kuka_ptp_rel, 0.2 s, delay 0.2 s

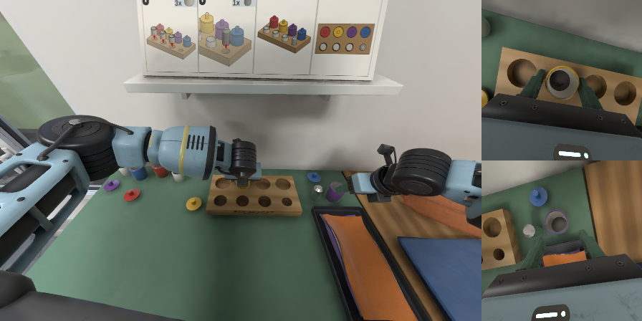R joints 126 60 -110 115 67 -60 56, 550 -290 100, 46 5 -89, 11 -99 0, 66. L joints 117 18 -106 94 -119 73 -90, 586 59 59, 46 5 -89, 11 -99 0, 64. Torso joints 414. Base. Head 8 42. Camera 193 12 508, 74 10 -67, 14 -99 0

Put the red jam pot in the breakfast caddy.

R: PTP_REL {A1 0.06, A2 -0.05, A3 0.04, A4 -0.10, A5 0.11, A6 -0.03, A7 -0.09}
L: PTP_REL {A1 2.49, A2 0.37, A3 -0.21, A4 2.32, A5 1.92, A6 0.88, A7 1.11}
